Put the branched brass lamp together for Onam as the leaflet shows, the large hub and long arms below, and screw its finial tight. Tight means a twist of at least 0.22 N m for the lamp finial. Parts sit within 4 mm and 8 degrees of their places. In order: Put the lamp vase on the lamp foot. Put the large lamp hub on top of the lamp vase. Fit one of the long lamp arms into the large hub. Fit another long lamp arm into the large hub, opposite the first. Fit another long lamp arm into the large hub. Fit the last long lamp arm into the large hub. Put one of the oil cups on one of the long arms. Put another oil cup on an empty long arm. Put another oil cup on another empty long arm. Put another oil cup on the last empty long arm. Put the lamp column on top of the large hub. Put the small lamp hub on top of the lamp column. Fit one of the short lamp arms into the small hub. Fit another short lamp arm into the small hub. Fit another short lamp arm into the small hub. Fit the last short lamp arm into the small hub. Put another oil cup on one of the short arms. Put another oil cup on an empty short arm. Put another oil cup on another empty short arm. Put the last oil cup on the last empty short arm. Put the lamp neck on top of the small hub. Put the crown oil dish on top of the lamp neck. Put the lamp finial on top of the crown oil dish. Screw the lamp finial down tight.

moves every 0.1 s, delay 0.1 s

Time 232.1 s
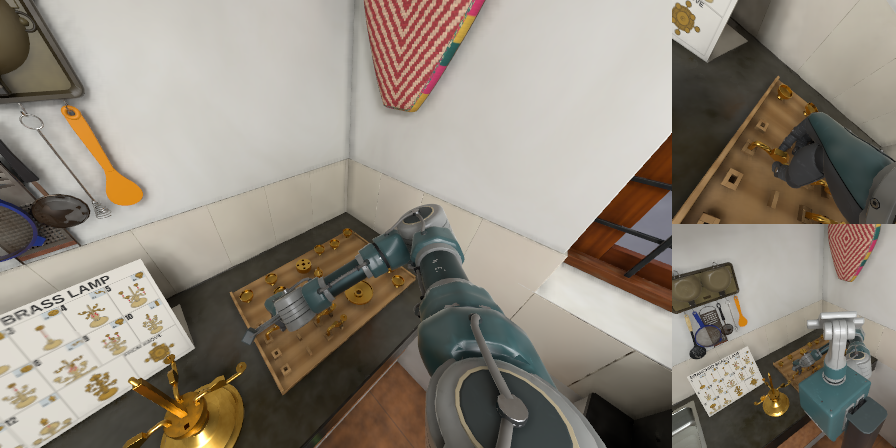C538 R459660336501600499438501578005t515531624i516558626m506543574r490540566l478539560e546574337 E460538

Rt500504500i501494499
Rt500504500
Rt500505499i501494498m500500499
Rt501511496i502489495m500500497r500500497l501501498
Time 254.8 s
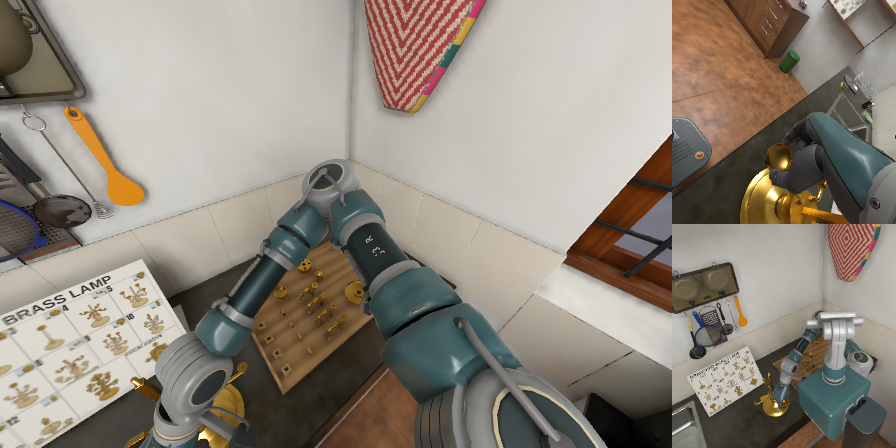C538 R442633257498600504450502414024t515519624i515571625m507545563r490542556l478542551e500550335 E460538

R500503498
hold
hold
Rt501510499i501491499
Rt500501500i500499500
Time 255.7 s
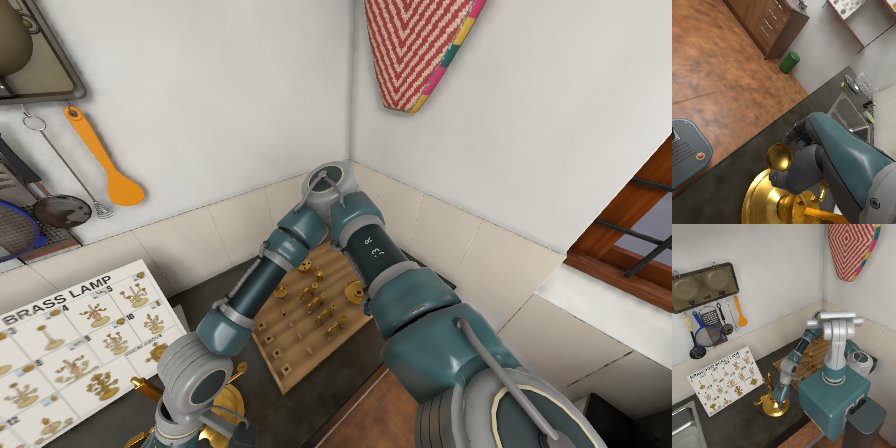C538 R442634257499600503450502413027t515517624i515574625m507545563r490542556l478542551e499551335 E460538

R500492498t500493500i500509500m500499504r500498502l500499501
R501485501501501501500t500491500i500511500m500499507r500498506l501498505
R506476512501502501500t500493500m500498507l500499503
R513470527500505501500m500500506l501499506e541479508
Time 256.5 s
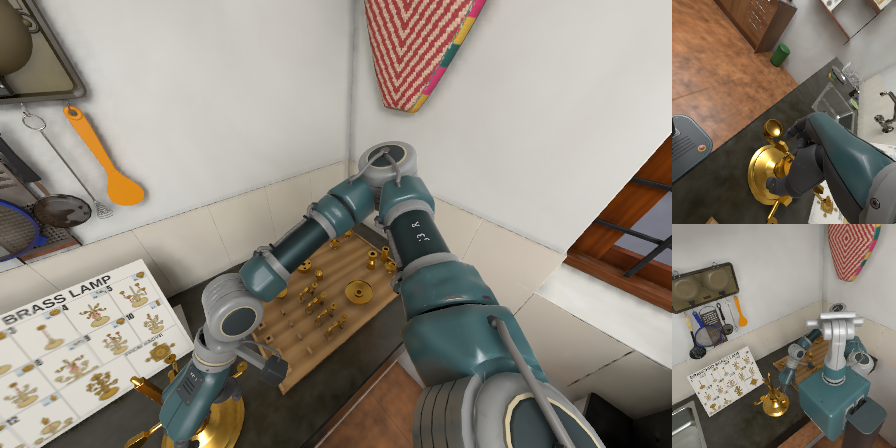C538 R451620277498600503440501420042t515507624i515585625m506543573r490540563l478539558e523544339 E460538

R523505563500510499500m500500501r500500502e561513494
R519505564500511499500e550510491
R513505566500511499500
R508506567500511499500
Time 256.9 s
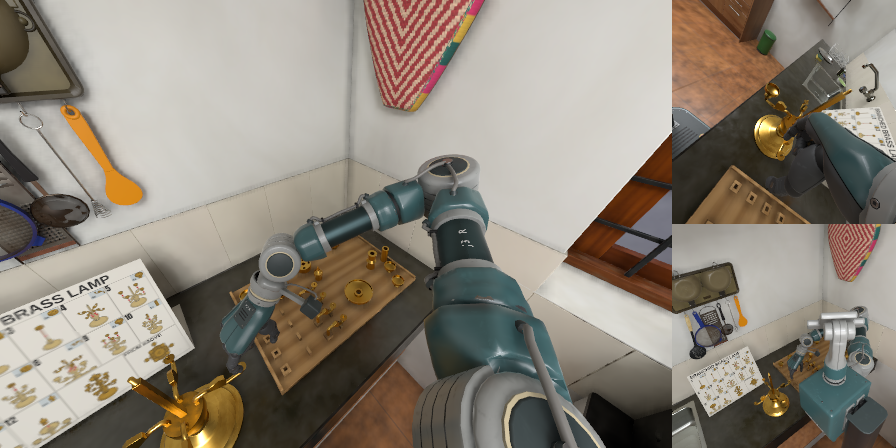C538 R460622304499600502429500430042t515508624i515586625m506543574r490540565l479539559e549549338 E460538

R502507568500512499500
R495506568500512499500e502504500
R488506567500512500500e488504504
R482505565500511500500e477505507
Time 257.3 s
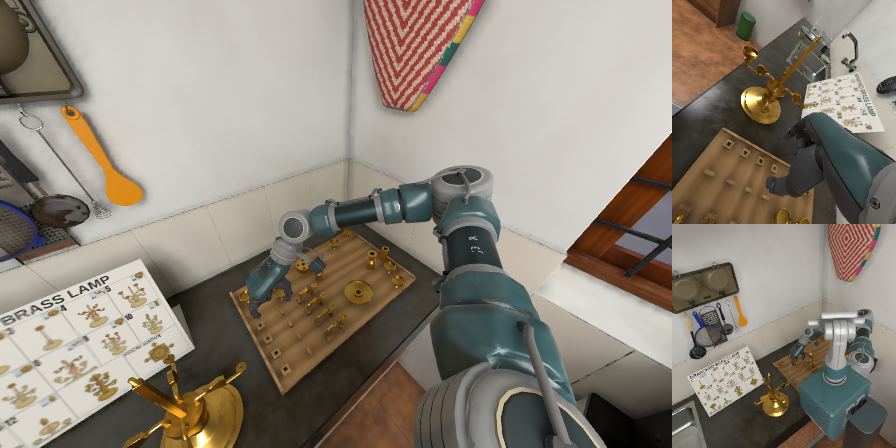C538 R460625332500600501418500442042t515508624i515586625m506543574r490540565l479539559e555553336 E460538

R477507563500511500500e470507508
R473508562501511500500
R472514560501511500500
R473522556500511500500
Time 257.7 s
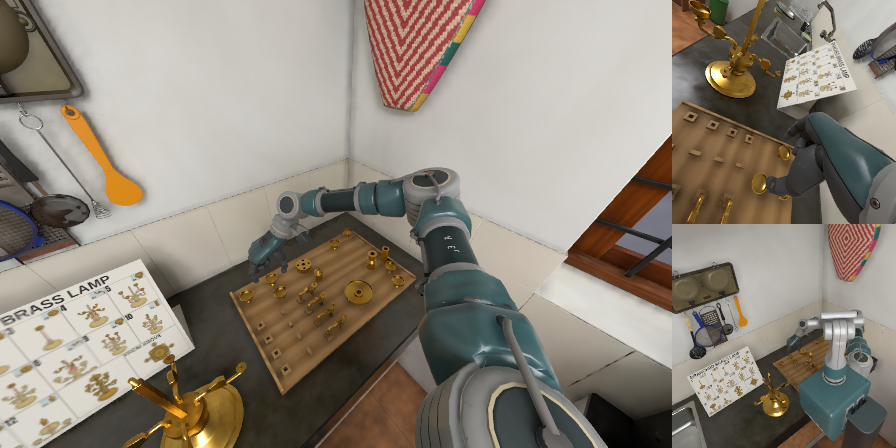C538 R450629361500600500410500457042t515508624i515586625m506543574r490540565l479539559e540557340 E460538

R477532547500510500500e454526502
R482540537501509500500e456528499
R487543525501508500500
R492543515501506500500
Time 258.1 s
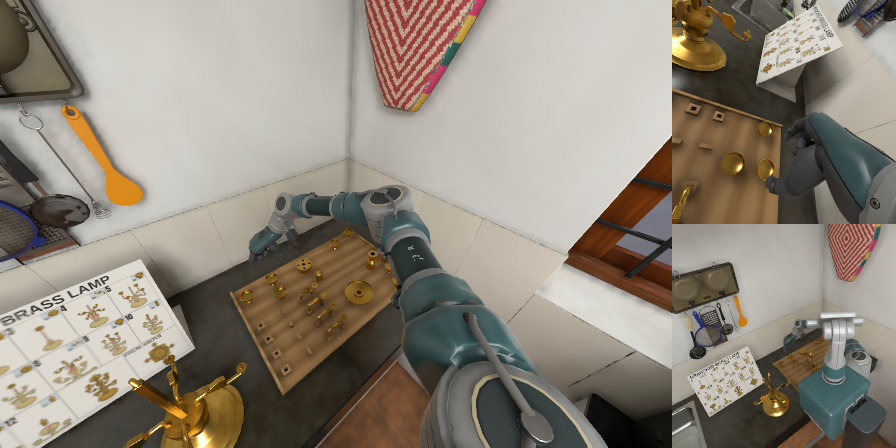C538 R443644378500600499405500469042t515508624i515586625m506543574r490540565l479539559e523568339 E460538

R496537506501505500500
R498530501501504500500
R499521499
R500514498
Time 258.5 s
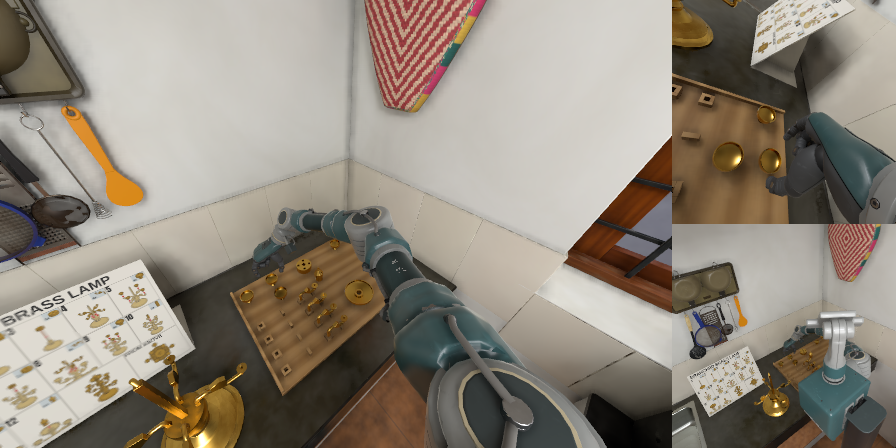C538 R442657380501600499403500474042t515508624i515586625m506543574r490540565l479539559e518577337 E460538

R499507498
R499503498
hold
hold
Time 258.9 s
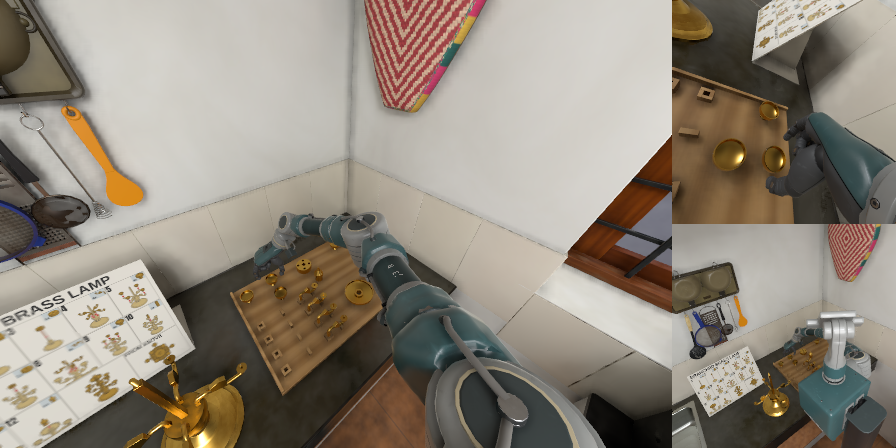C538 R442660380500600500403500474042t515508624i515586625m506543574r490540565l479539559e517579336 E460538

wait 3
R501498498
R501497498
hold
hold
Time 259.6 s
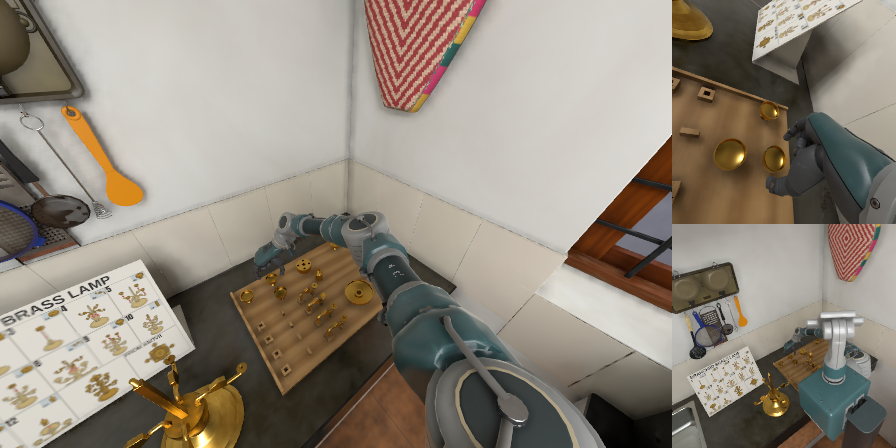C538 R442659380500600500403500474042t515508624i515586625m506543574r490540565l479539559e517578337 E460538

hold
R500504498t500505500i501495500
R500508498
R500511498i500495500
R500510498t500504500i500495500
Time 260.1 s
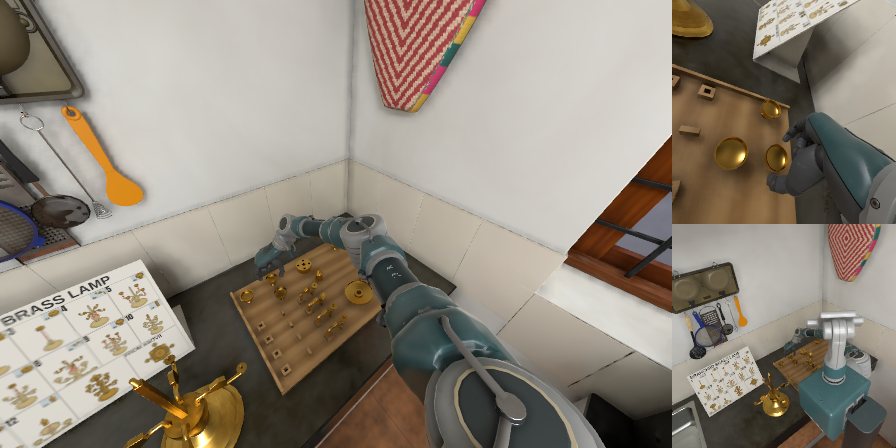C538 R442662381501600500403501474035t515512624i515581625m506543574r490540565l479539559e515580336 E460538

R500506497i500495500
Rt500503500i500495500
Rt500504500i500495500
Rt500504500i500495500
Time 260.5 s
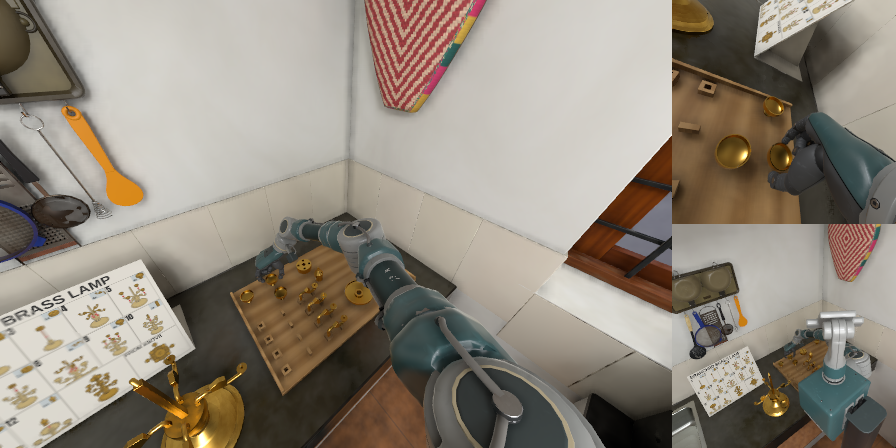C538 R442664380501600500403500474030t515515624i515576625m506543574r490540565l479539559e515582335 E460538

Rt500504500i500495500
Rt500504500i500495500
Rt500502500i500497500
Rt500509499i501491498m500500498r500500499l500500499
Rt501515497i502485496m500500497r500500497l500500497
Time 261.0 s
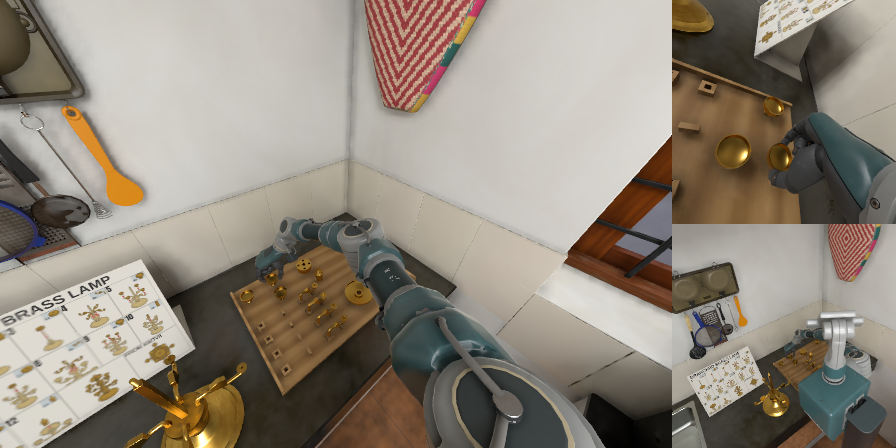C538 R442664380501600500403500474025t515518625i515573626m506543574r490540565l479539559e515582335 E460538

Rt501517497i502483496m500500497
Rt501519496i501483496m500500497r500500497
Rm500500497r500500497l501501498
Ri502483496m500500497l501501498
